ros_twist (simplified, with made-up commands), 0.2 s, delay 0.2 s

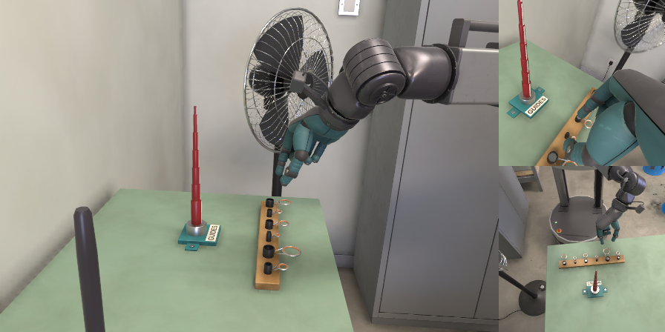R 669 259 170, 35 16 -93, 37 -93 -2, 15, tips 15 24 122, 15 71 123, 6 36 87, -9 31 78, -18 32 70. Camera 561 912 404, 24 -92 -32, -96 -26 3

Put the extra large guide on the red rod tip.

twist: {linear: {x: -0.025, y: 0.029, z: -0.023}, angular: {x: 0.03, y: -0.20, z: -0.19}}
gripper: {position: 0.015}
thumb: {thumb_x: 0.000, thumb_y: 0.000, thumb_z: 0.000}
index: {index_x: 0.000, index_y: 0.000, index_z: 0.000}
middle: {middle_x: 0.000, middle_y: 0.000, middle_z: 0.000}
ring: {ring_x: 0.000, ring_y: 0.000, ring_z: 0.000}
little: {little_x: 0.000, little_y: 0.000, little_z: 0.000}
